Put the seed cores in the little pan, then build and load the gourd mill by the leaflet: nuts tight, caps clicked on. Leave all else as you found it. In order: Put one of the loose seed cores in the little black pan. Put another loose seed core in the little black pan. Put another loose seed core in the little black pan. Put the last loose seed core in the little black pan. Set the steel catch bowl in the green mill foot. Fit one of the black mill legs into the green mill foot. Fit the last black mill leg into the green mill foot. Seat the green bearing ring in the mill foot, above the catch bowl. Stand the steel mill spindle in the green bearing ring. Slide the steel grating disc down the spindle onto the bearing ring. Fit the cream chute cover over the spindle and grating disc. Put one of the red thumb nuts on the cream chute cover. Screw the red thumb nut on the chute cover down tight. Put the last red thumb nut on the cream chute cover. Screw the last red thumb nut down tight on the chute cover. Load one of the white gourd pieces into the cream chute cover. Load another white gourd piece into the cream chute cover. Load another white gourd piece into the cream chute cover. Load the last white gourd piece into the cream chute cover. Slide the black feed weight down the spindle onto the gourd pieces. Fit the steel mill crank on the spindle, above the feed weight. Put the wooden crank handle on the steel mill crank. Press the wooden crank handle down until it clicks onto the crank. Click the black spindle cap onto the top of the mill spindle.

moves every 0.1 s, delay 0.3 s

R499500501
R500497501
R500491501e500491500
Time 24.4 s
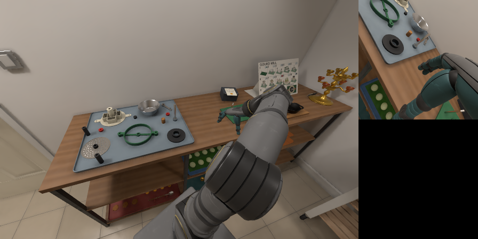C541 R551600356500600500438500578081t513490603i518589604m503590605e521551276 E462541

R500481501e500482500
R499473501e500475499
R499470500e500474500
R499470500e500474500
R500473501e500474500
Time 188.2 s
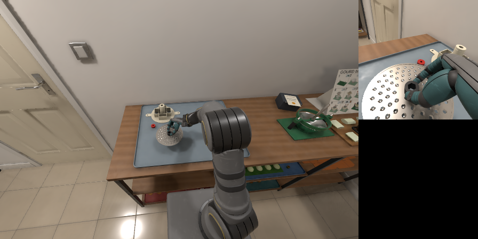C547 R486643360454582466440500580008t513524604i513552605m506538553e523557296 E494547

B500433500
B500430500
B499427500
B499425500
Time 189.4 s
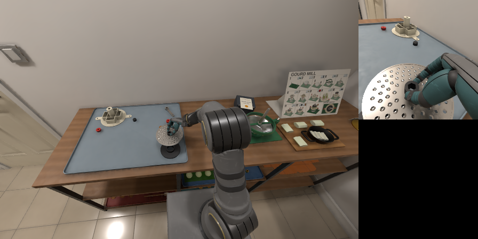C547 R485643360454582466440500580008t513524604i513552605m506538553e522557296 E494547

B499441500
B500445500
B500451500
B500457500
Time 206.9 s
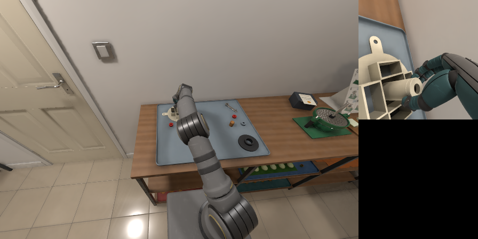C547 R497645419521597515442500581030t513515605i520558605m505558605e509582317 E494547

R505476498
R516467491
R528466485t500513497i499494499m499492498
R534470482t501515497i499493499
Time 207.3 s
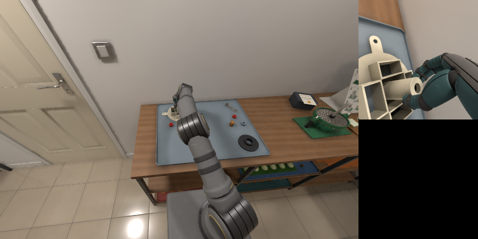C547 R498644419521597515442500581028t513518604i520558605m506558605e509581316 E494547

R532477483t501516496m499491497
R520486489
hold
R503498498
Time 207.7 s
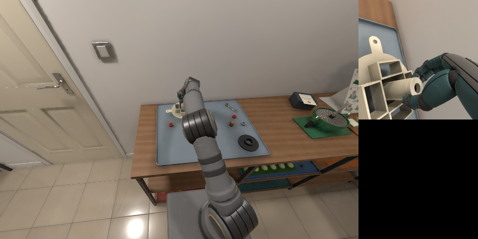C547 R506633415521597515442500581028t513517604i520558605m505558606e512573312 E494547

hold
hold
R500499500
B500496500
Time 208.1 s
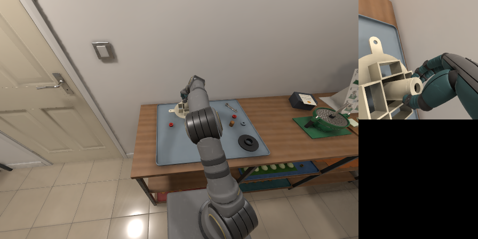C547 R510631413521597515441500581028t513518604i520558605m505558606e515569309 E494547

B500490500
B500482500
B500474500
B500466500
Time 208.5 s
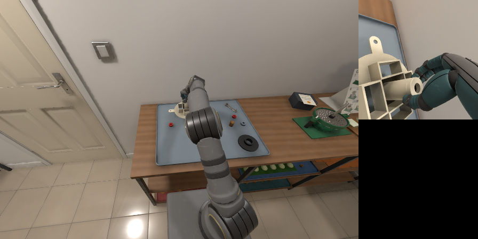C547 R510631413521597515442500581028t513518604i520558605m505558606e515569309 E494547

B500460500
B499454500
B499447500
B500442500
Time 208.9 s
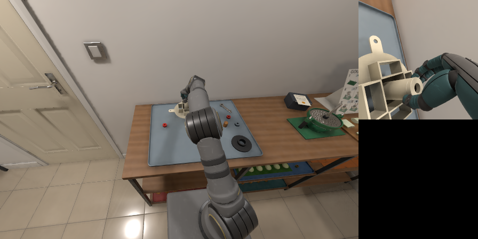C547 R510631413521597515442500581028t513518604i520558605m505558606e513569309 E494547

B500437500
B500433500
B499430500
B499428500
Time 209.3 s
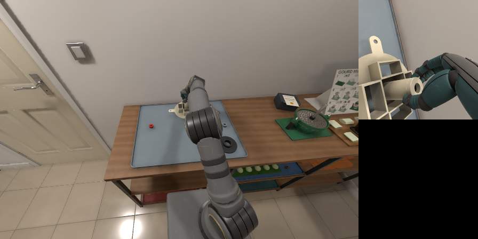C547 R510631413521597515442500581028t513518604i520558605m505558606e511569309 E494547

B499426500
Rt500515497i499492498 B500425499
B500424499
B500425500
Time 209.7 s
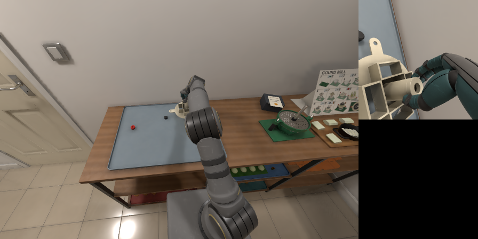C547 R510631413521597515442500581028t513518604i520558605m505558606e511569309 E494547

B499427500
B499430500
B499433500
B500437500
